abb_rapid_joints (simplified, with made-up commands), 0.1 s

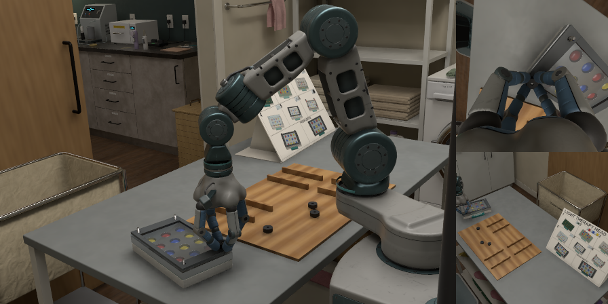R joints 23 -67 9 125 0 46 65, 432 149 69, 0 0 -100, 93 -36 0, 17, tips 0 -18 156, 18 0 157, 0 18 157, -18 0 157. Torso joints 579. Base. Camera -275 959 634, 61 -73 -32, -78 -63 -5
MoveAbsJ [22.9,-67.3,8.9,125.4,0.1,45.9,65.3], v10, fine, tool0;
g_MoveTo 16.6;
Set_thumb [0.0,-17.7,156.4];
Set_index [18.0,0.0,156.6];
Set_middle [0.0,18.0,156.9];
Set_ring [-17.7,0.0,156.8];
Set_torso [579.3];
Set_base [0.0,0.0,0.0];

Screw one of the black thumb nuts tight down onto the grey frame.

MoveAbsJ [24.7,-69.3,9.5,124.1,0.0,46.5,87.9], v80, fine, tool0;
g_MoveTo 1.6;
Set_thumb [0.0,2.3,144.9];
Set_index [-12.3,0.0,136.9];
Set_middle [0.0,-13.4,136.2];
Set_ring [13.4,0.0,136.2];
